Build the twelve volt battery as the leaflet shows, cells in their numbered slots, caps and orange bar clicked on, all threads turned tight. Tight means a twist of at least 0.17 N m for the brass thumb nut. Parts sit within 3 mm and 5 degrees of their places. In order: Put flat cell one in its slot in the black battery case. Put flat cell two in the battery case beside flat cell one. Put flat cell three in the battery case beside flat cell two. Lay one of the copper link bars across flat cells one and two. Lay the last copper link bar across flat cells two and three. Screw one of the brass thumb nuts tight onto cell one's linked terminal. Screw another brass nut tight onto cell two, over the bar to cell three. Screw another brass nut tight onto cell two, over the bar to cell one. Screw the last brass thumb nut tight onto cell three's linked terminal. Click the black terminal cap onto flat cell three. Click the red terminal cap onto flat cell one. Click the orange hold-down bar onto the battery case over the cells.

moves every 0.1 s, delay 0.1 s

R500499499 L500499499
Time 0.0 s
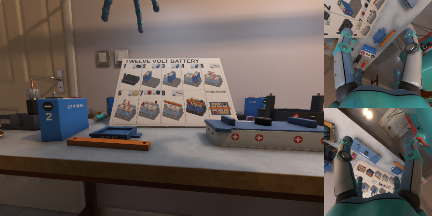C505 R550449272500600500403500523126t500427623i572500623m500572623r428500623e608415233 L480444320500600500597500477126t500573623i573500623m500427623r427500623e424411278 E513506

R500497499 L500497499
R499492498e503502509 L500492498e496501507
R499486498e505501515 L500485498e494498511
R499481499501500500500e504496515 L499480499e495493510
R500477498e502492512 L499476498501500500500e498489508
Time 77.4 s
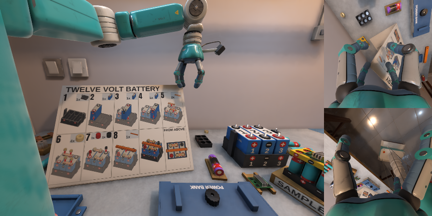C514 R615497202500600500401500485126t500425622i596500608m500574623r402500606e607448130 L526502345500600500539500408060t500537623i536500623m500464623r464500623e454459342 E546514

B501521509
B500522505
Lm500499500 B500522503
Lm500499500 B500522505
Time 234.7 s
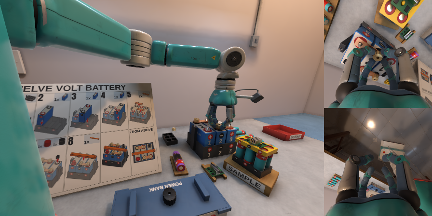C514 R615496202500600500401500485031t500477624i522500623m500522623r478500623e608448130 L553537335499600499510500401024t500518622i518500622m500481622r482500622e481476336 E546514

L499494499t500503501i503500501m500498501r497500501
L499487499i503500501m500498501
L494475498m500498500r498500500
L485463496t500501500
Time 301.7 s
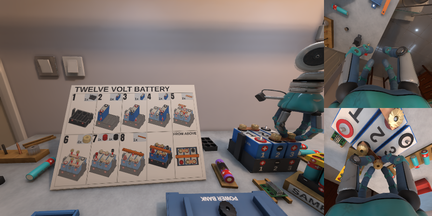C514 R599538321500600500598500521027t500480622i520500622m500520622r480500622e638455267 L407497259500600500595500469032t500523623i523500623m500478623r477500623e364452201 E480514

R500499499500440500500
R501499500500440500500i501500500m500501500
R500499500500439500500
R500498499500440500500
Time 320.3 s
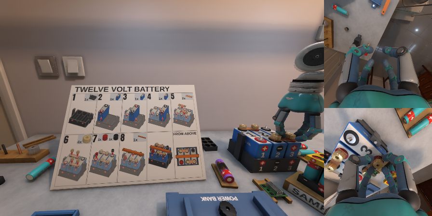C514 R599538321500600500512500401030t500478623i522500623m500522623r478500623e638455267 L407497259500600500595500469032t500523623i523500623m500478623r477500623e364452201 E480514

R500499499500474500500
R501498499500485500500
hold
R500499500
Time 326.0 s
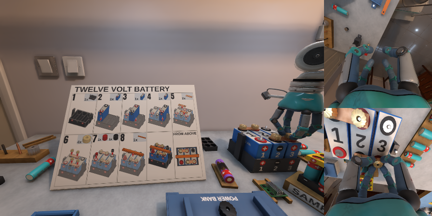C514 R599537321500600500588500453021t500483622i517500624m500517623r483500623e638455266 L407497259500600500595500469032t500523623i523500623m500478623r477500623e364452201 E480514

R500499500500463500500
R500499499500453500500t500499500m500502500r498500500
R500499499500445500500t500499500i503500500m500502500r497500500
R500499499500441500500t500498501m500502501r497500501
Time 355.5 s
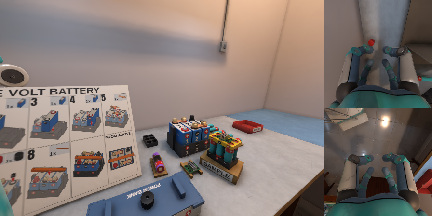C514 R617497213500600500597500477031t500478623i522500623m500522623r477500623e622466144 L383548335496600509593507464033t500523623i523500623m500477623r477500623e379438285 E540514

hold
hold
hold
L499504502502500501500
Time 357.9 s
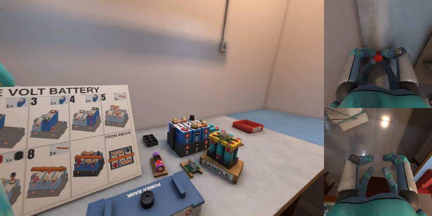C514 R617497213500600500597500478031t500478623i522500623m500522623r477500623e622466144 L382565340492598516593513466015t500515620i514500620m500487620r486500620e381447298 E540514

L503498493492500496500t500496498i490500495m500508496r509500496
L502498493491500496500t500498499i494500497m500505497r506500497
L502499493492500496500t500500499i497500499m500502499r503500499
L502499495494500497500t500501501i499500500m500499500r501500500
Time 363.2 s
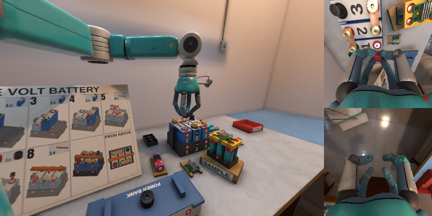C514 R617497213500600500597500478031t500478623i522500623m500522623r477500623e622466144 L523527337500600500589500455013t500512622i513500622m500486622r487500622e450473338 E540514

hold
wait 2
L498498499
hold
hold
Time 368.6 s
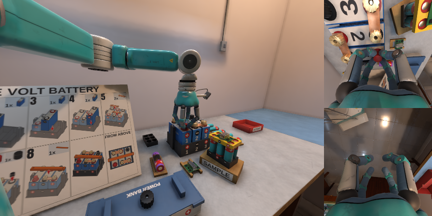C514 R617497213500600500597500478031t500478623i522500623m500522623r477500623e622466144 L523538338500600500589500455013t500512622i513500621m500486621r487500621e450478338 E540514

L498497499
hold
L499498499
hold
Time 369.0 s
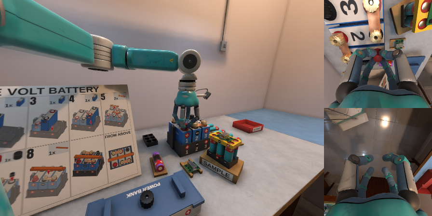C514 R617497213500600500597500478031t500478623i522500623m500522623r477500623e622466144 L523538338500600500589500454013t500512622i513500621m500486621r487500621e450478338 E540514

hold
hold
hold
hold
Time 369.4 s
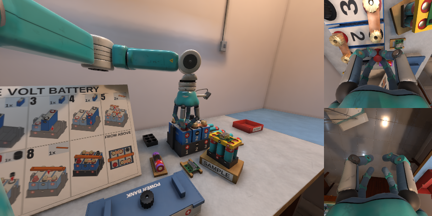C514 R617497213500600500597500478031t500478623i522500623m500522623r477500623e622466144 L523538338500600500589500455013t500512622i513500621m500486621r487500621e450478338 E540514

hold
hold
R499499500500499500500t500498500i501500500m500501500r499500500 Lt500475481i466500471m500535471r534500471
R495501503500495500500t500494500i506500500m500506500r495500500e501499503 Lt500487493i481500489m500520489r519500489
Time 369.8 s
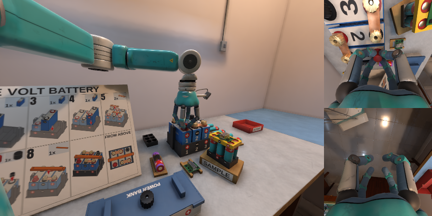C514 R617497213500600500597500478031t500478623i522500623m500522623r477500623e622466144 L523538338500600500589500455013t500512622i513500621m500486621r487500621e450478338 E540514

R490505508500490500500e502497506 Lt500501500i499500500m500501500r501500500
R482511517501480500500r496500500 L499499499t500502500i501500500m500499500r499500500
R474517526503471501500 Lt500502499i502500499m500498499r498500499
R468521532503464501500e510516534 Lt500503499i502500499m500497499r497500499
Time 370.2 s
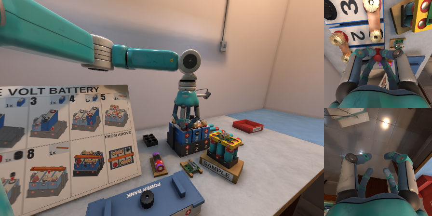C514 R613500217500600501600500494042t500472623i527500623m500527623r473500623e624466148 L523538338500600500589500455017t500515622i515500622m500484623r485500622e450478338 E540514

R464522535502461500500e509516543 L500498499t500506500i506500500m500494500r494500500
R461523537501459499500e507519551 L499490499t500506501i507500501m500493501r493500501
R461523536501459500500e503516551 L497481499t500505501m500496501
R461522535501459500500e499511550 L492467497t500503501i503500501m500498501r497500501
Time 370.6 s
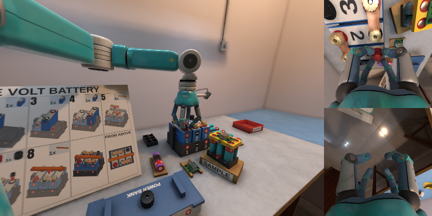C514 R599510232499600503588500548043t500472623i528500623m500528623r472500623e627474166 L523537338500600500589500454028t500520622i520500622m500479622r480500622e450478338 E540514

R460522535501459499500 L483456492
R460521534500459498500 L470454486
R460521534500459499500 L460456482
R458521534500459499500 L454458479
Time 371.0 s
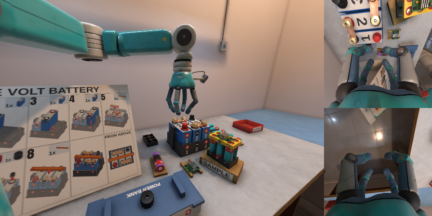C514 R582520248499600502544499590043t500472623i528500623m500528623r472500623e625480189 L515521335500600500589500454033t500523623i523500623m500477623r477500623e442469338 E540514

R458520534500459499500 L453459479
R458520533500459499500 L456462480
R458520533500459499500 L462467483
R458520532500459499500 L472476487
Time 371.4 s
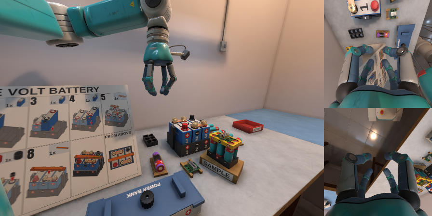C514 R564529263499600500484500599043t500472623i528500623m500528623r472500623e615487212 L496504326500600501589500454033t500523623i523500623m500477623r477500623e424460334 E540514

R458519531500459499500 L483485492
R460517529501462500500 L492492496
R465515526501466500500
R474511519500475500500
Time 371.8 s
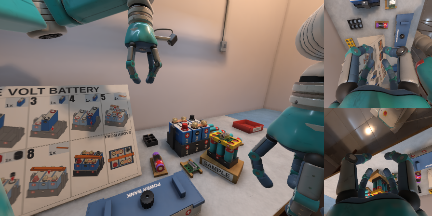C514 R546538276501600500431501573043t500472623i528500623m500528623r472500623e600490228 L488497323500600500589500454033t500523623i523500623m500477623r477500623e417456331 E540514

R484506511500485500500
R492501504501493500500
hold
hold
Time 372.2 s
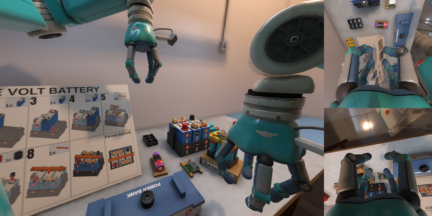C514 R538542282501600500415501553043t500472623i528500623m500528623r472500623e593490234 L488497323500600500589500454033t500523623i523500623m500477623r477500623e417456331 E540514

R500499499
hold
B500500503
B499500509
B498500516
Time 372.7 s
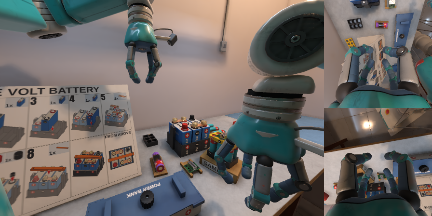C514 R538542282501600500415500553043t500472623i528500623m500528623r472500623e593490234 L488497323500600500589500454033t500523623i523500623m500477623r477500623e417456331 E540514

B498500523
L498498498 B498501528
R499499500 B497502535
L499499500 B496503540
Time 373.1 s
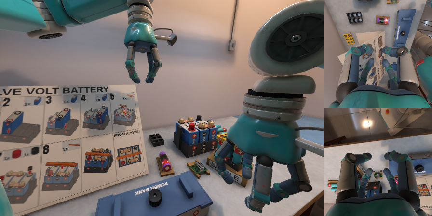C514 R538542282501600501415500553043t500472623i528500623m500528623r472500623e593490234 L488497323500600500589500454033t500523623i523500623m500477623r477500623e417456331 E540514

B496504546
B496506550
R500499501 B495507557
B494508563
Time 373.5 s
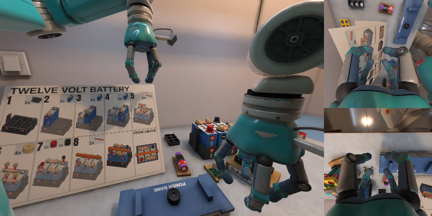C514 R538542282501600501415500553043t500472623i528500623m500528623r472500623e593490234 L488497323500600500589500454033t500523623i523500623m500477623r477500623e417456331 E540514

L499499500 B494510569
L499499500 B494512575
B494514582
R499499500 L499499500 B494516585
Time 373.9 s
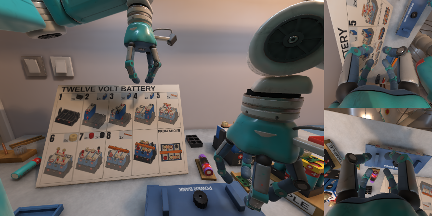C514 R538542282501600501415500553043t500472623i528500623m500528623r472500623e593490234 L487497323500600500589500454033t500523623i523500623m500477623r477500623e416456331 E540514

R499499500 B493518587
B493521588
B492523593
R499499500500499500500 B492525596
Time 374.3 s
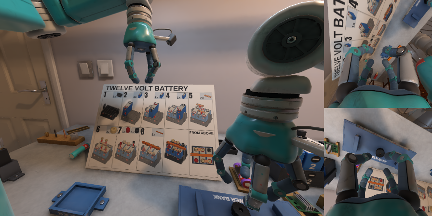C514 R538542282501600500415500553043t500472623i528500623m500528623r472500623e592490234 L487497323500600500589500454033t500523623i523500623m500477623r477500623e416456331 E540514

R500499500 B492528594
B492530596
L499499501 B492533591
B491537588
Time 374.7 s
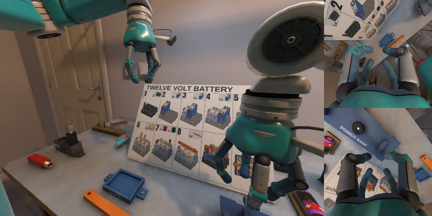C514 R538542282501600500414500552043t500472623i528500623m500528623r472500623e592490235 L487497323500600500589500454033t500523623i523500623m500477623r477500623e416456331 E540514

B491539587
B491542586
B491545584
B490548577
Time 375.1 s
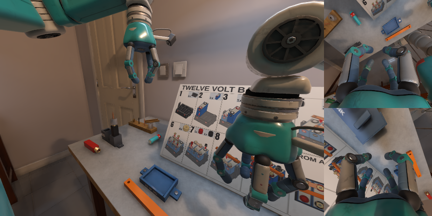C514 R538542282501600500414500552043t500472623i528500623m500528623r472500623e592490235 L487497323500600500589500454033t500523623i523500623m500477623r477500623e416456331 E540514

B490550576
B491552586
R498498500 B493554593
B495556586
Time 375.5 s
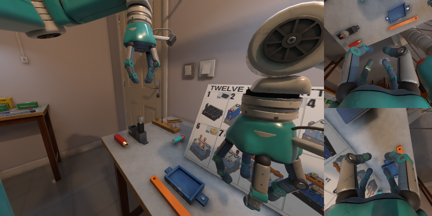C514 R538542282501600501415500552043t500472623i528500623m500528623r472500623e592490235 L487497323500600500589500454033t500523623i523500623m500477623r477500623e416456331 E540514

B497558580
B500560581
B503562567
L500500502 B505565533
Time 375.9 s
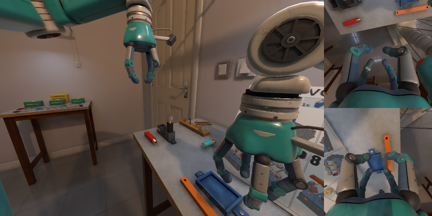C514 R538542283501600501414500552043t500472623i528500623m500528623r472500623e592490235 L487497323500600501589500454033t500523623i523500623m500477623r477500623e416456331 E540514

R503500499500501501500 B504566516
R502499498 L502498498 B503567512
B502568519
R498498499 B501568525
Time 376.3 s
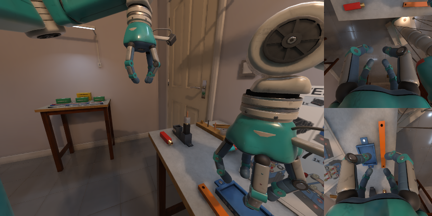C514 R538542282500600500415500553043t500472623i528500623m500528623r472500623e592491234 L487497323500600500589500454033t500523623i523500623m500477623r477500623e416456331 E540514

B502569519
B503570506
hold
L500499500
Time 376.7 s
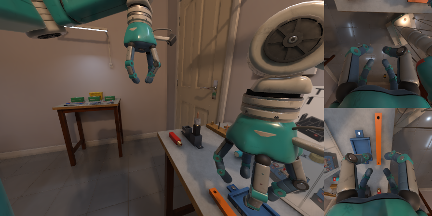C514 R538542282500600500415500552043t500472623i528500623m500528623r472500623e592491235 L487497323500600500589500454033t500523623i523500623m500477623r477500623e415456330 E540514

hold
hold
hold
hold
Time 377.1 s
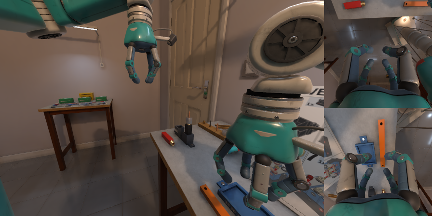C514 R538542282500600500415500552043t500472623i528500623m500528623r472500623e592491234 L488497323500600500589500454033t500523623i523500623m500477623r477500623e416456331 E540514

hold
hold
hold
hold
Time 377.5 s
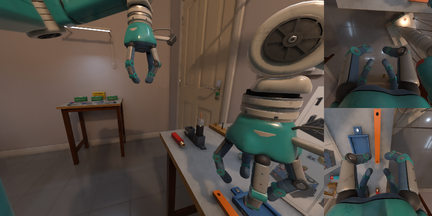C514 R538542282500600500415500552043t500472623i528500623m500528623r472500623e592490234 L487497323500600500589500454033t500523623i523500623m500477623r477500623e416456331 E540514

R498498499 L498498498 B501498521 E496500
R493498502500498500500 L490499499500498500500 E479500
R493499505500497500500 L490500501500497500500 E450500
L495498496 E416500
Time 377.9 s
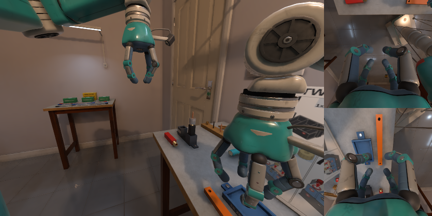C514 R535542284500600500413499549043t500472623i528500623m500528623r472500623e591490237 L484497323500600500591500458033t500523623i523500623m500477623r477500623e412456328 E539514

R504499497500501500500 L505498498500501500500 E385500
R506499498500502500500 L508499502500502500500 E362500
R504499499500502500500 L505499503500502500500 E350500
R502498498 L503498500 E350500
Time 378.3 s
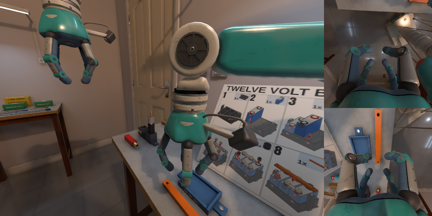C514 R507542292500600500400500509043t500472623i528500623m500528623r472500623e577490273 L444497307500600500600500499033t500523623i523500623m500477623r477500623e376456282 E514514

E360500
R501499499 L500499500 E381500
L500499500 E412500
E447500
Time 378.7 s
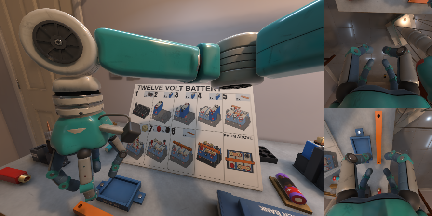C514 R466542283500600500413500451043t500472623i528500623m500528623r472500623e534491308 L405497259500600500583500556033t500523623i523500623m500477623r477500623e364456201 E479514

hold
hold
hold
hold
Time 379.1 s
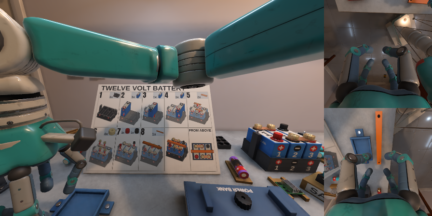C514 R455542276500600500423500436043t500472623i528500623m500528623r472500623e518491312 L400497241500600500572500570033t500523623i523500623m500477623r477500623e370456176 E469514

hold
hold
R502504499t500502500i498500500m500498500r502500500
R504512498t500506499i490500497m500491498r509500498
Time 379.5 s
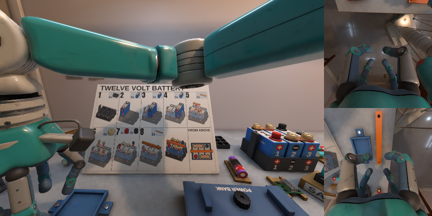C514 R455542276500600500423500436043t500472623i528500623m500528623r472500623e518491312 L400497241500600500571500570033t500523623i523500623m500477623r477500623e370456176 E468514

R507523497t500502500i498500500m500498500r501500500
R509531496501499500500t500507498i489500496m500490497r511500496
R509532497t500498501i503500501m500503501r497500501
R507527497500499500500
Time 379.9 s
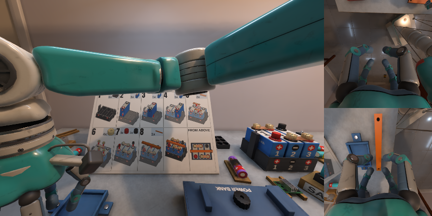C514 R457551275500600501424500436033t500476622i522500622m500523622r477500622e520496312 L400497241500600500571500570033t500523623i523500623m500477623r477500623e370456176 E468514

R504521498m500505502
R502516499
R501513499
R500510499
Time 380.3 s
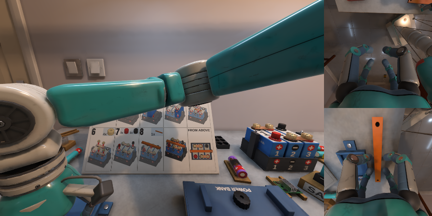C514 R459561274500600501424500435038t500474623i525500623m500526623r474500623e521502311 L400497241500600500571500570033t500523623i523500623m500477623r477500623e370456176 E468514

R500506500
hold
L500499499
hold
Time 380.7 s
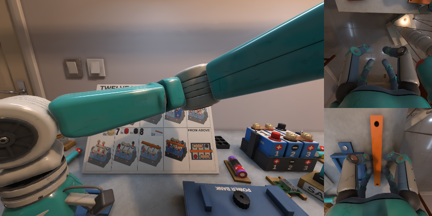C514 R459564274500600501424500435039t500474623i526500623m500526623r475500623e521503311 L400497241500600500571500570033t500523623i523500623m500477623r477500623e370456176 E468514

Rt500505500i496500500m500496500r503500501
Rt500510500i490500500m500495500r509500500
Rt500505500i495500500m500495500r504500500
R501499500t500506500i495500500m500495500r505500500
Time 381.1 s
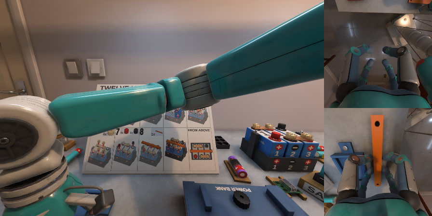C514 R459565274500600501424500435032t500478623i522500623m500523623r478500623e521503311 L400497241500600500571500570033t500523623i523500623m500477623r477500623e370456176 E468514

Rt500502499i498500499m500498499r501500499
Rt500516492i477500488m500479489r522500489
Rt500528481i462500472m500463473r537500472
Rt500531476i458500463m500459465r540500464
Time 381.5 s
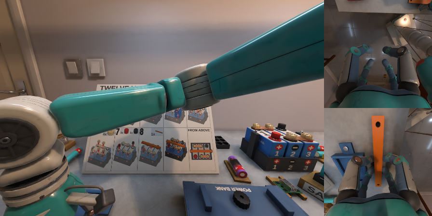C514 R459565275500600501424500435025t500482623i520500623m500520623r482500623e522503311 L400497241500600500571500570033t500523623i523500623m500477623r477500623e370456176 E468514

Rt500530478i459500465m500461467r539500466
Rt500528479
Rt500529478i459500463m500460465r539500464
hold
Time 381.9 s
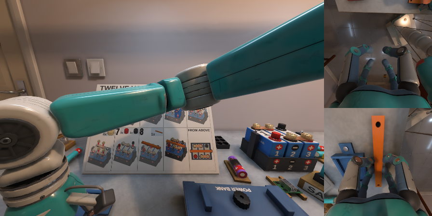C514 R459565275500600501424500435022t500484622i519500623m500519622r483500622e522503311 L400497241500600500571500570033t500523623i523500623m500477623r477500623e370456176 E468514

hold
R501491499
R502481500
R508467505
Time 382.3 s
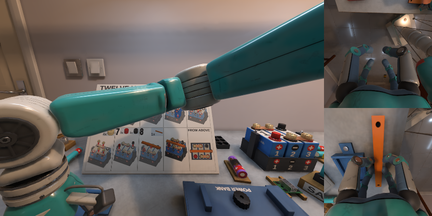C514 R459564274500600501424500435022t500484622i519500623m500519622r483500622e522503311 L400497241500600500571500570033t500523623i523500623m500477623r477500623e370456176 E468514

R516455509500499500500i458500462r540500464
R527450516
R535450522500499500500
R540455526
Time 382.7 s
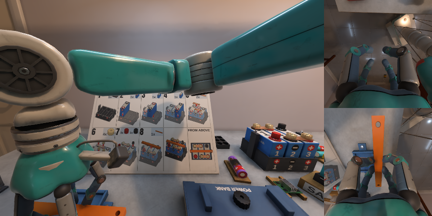C514 R466547279500600501425500434022t500484622i519500623m500519622r483500622e527494318 L400497241500600500571500570033t500523623i523500623m500477623r477500623e370456176 E468514

R543460530
R546467533
R548472535500500499500
R549475537
